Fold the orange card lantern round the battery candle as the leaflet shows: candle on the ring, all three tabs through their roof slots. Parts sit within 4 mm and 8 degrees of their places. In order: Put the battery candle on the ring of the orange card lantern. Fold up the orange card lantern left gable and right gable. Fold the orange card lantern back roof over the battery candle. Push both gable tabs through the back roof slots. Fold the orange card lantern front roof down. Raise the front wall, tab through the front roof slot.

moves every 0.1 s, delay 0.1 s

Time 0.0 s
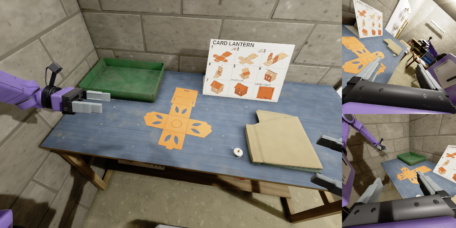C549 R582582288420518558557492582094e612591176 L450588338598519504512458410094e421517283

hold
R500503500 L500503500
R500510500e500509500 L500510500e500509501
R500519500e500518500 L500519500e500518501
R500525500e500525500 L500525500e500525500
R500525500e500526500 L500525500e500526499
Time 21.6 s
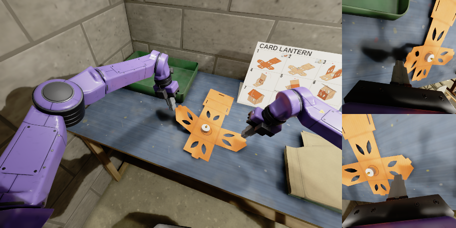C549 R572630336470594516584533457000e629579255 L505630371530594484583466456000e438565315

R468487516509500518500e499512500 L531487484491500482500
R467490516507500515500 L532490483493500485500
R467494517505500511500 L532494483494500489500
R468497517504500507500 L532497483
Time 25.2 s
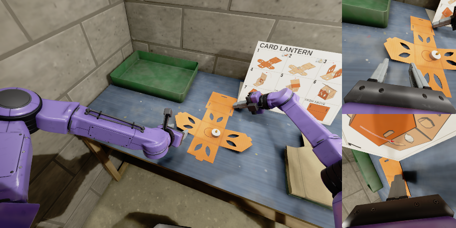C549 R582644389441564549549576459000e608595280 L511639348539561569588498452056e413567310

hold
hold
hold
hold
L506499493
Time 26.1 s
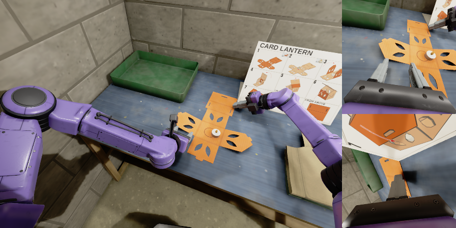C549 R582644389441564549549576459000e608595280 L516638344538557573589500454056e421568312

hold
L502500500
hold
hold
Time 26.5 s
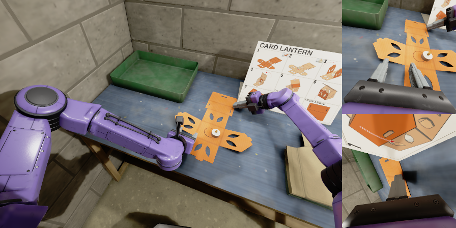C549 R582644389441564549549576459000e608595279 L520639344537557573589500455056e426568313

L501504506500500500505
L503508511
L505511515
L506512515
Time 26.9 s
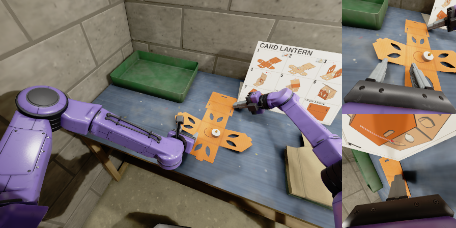C549 R582644389441564549549576459000e608595280 L520640346537557573589500455061e426569313

L506510514
L505509511
L504508507
L502507504
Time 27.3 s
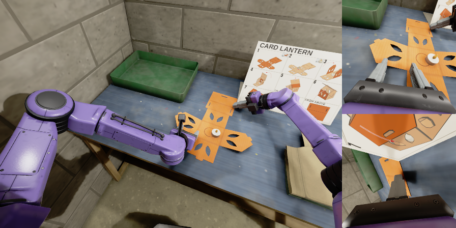C549 R582644389441564549549576459000e608595279 L522644350537557573589500455061e428572314

L501506502
L501505500
L505505498
L510505495
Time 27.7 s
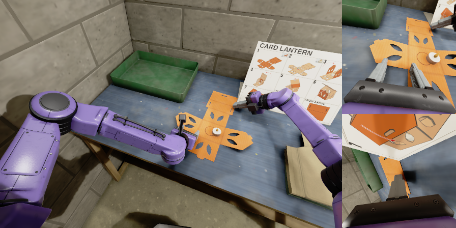C549 R582644389441564549549576459000e608595280 L523645352537557574589500455061e429574315

L514505494
L516505494
L512505495
L508505496499501502460
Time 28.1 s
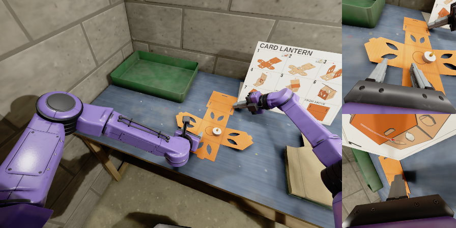C549 R582644389441564549549576459000e608595280 L527645350537556574589499455061e433574315

L503505499499500502460
L500505500499500502460
L499505500499500502477
hold
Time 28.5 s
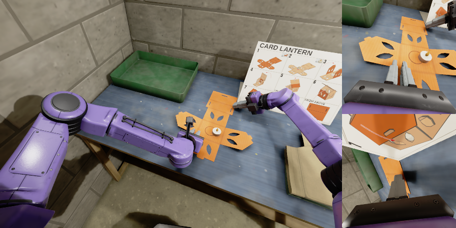C549 R582644389441564549549576459000e608595280 L529645349537557573589500455013e435574315

L499505499499500501500
hold
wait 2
R495501503
R490503505
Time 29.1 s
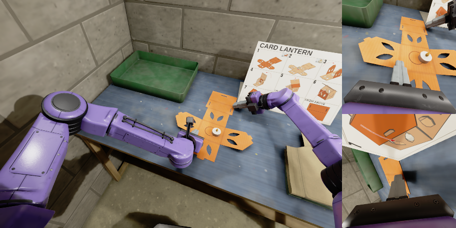C549 R582644389441564549549576459000e608595280 L529645349537556574589500455000e435574315

R489505506 L499504499
R492507505
R497507503
R498506501 L498503499
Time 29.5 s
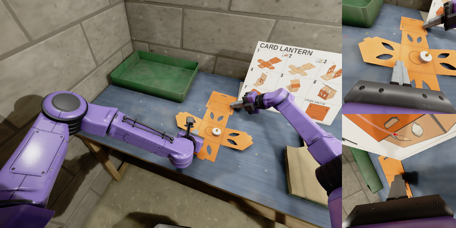C549 R579646391441564548549576459000e606596281 L529645349537557574589500455000e435574315

R497504501 L496503500
R493504502 L492503501
R489504503 L489503502
R485504504 L486503504
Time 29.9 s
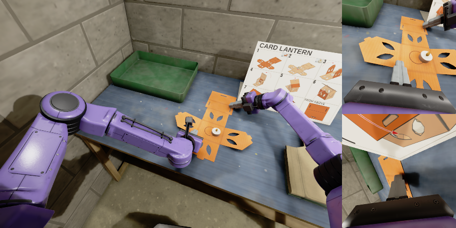C549 R578646391441564549549577459000e605596282 L528645349537557573589500455000e434574315

R484504504 L484503505
R484504504 L485503505
R487504504 L487503505
R489501503 L490502504
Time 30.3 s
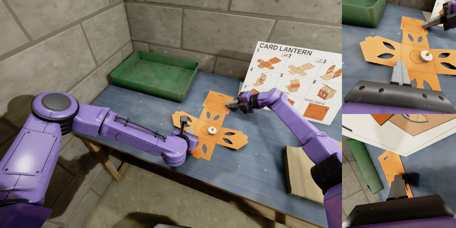C549 R573646392441564549549577459000e604597283 L523645350537557573589500454000e430574315

R491488499 L493495503
R492472493500499499500 L495487502
R490460485501496494500 L496477503498500501500
R486460476502493489510 L493472505497500502500
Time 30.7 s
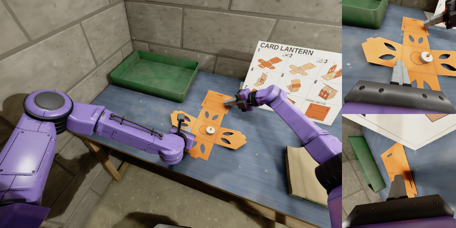C549 R570641391441565548550576459000e606595281 L521643350537558573589500455000e427572313

R483471473503490485507 L489474510494501504500
R482484473503489483509 L484480515491501505500
R482494475503488482500 L482487518489502506500
R483498475502488481509 L482492517488502506500
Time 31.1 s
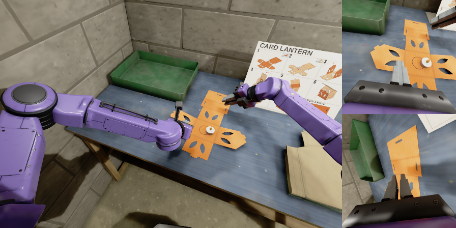C549 R565631383448573545567567468012e614588277 L517635354535565568589501454000e422566312

R484498475502488481500 L482495516489502506500
R484498475503488481508 L481495517489501506500
R484497476503488481500 L481496517489501506500
R483498476503488481509 L480496517488501506500
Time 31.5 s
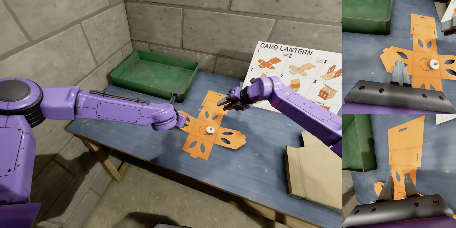C549 R559631374460582541584551481029e616582276 L511633360531576558588501452000e418561310

R483497476503488481500 L481496517488502506500
R483498476502488481509 L481495517489502506500
R483499475502488480500e496488505 L482495516489502506500
R482501474502488480506 L482495515490501506500
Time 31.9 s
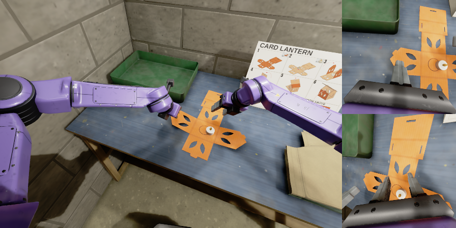C549 R553630366474588539595530495047e616577276 L504631366526585546587501450000e417559309

R481503473503488481500 L484496514490501505500
R482503474503489483505 L486496512491501505500
R484505477502491485500 L488497510493501504500
R487505481501493488500 L490498508495501503500
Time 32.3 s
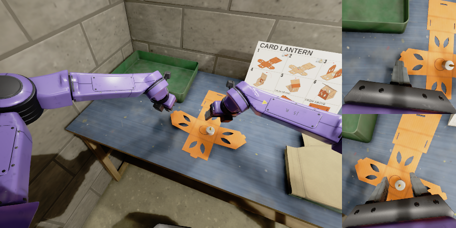C549 R547631357489591540599508509058e615573278 L499630371521591536586500449000e418558309

R492503488501495492500 L493499506
L497499503498500501500
hold
R500500500
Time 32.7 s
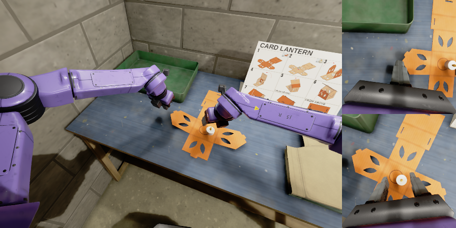C549 R544632353495591541599499515058e613571279 L497629373519593532586500448000e419558310

hold
R500503500
R502515501
R504530501
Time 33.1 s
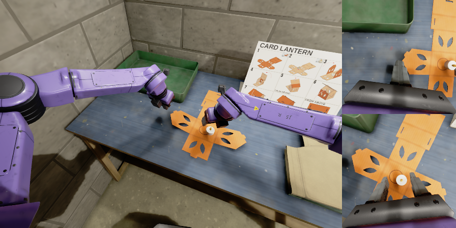C549 R544632353495591540599499515058e613571280 L497629373519593532586500448000e419558310

R504536501
R502534500
R500521500
R500510499
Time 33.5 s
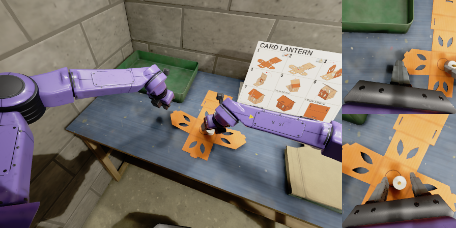C549 R545644353495591540599499515058e612575280 L497629373519593532586500448000e419558310

hold
R500501499500500500497
R500500500500500500497
hold
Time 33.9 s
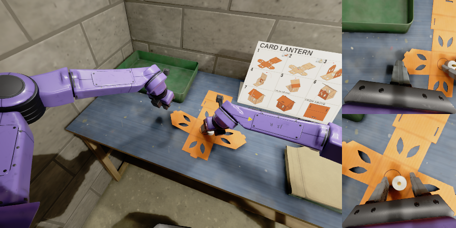C549 R545645353495591540599499515055e612576280 L497629373519593532586500448000e419558310

R500500500500500500479
hold
R500500500500500500496
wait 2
R497495501
R494492503
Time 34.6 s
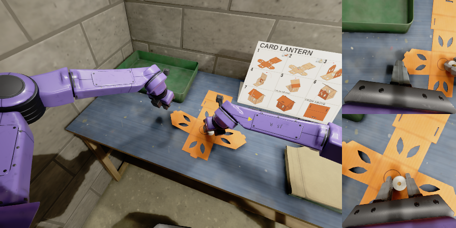C549 R545645353495591540599499515036e612576280 L497629373519593532586500448000e419558310

R489492506
R486497507
R488503506
R492507504
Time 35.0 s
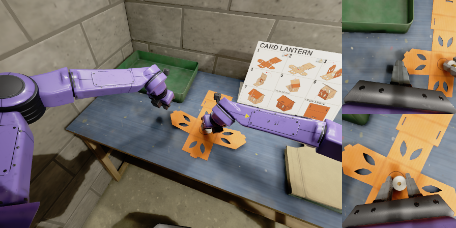C549 R542643355495591540599499515036e610576282 L497629373519593532586500448000e419558310

R496507501
R499504500500500500520
hold
R500500500
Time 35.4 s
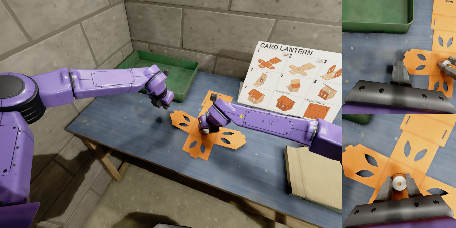C549 R540645356495591540599499515041e608576284 L497629373519593532586500448000e419558310

hold
hold
hold
R501482498498503501500 L500503501498500502500
R504466495495507501500 L500506501495499503500
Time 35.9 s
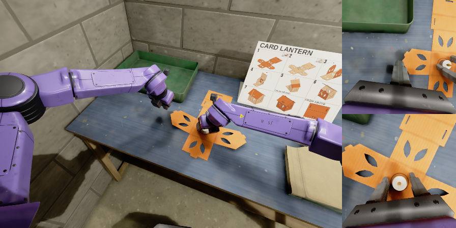C549 R540645356495591540599499515056e608576284 L497629373519593532586500448000e419558310

R517459489492512502500 L500508502491498505500
R532465481489515502472 L500509502489497506500
R547479475488517502500 L500510502488497506500
R556491471487518502460 L501511502488497506500
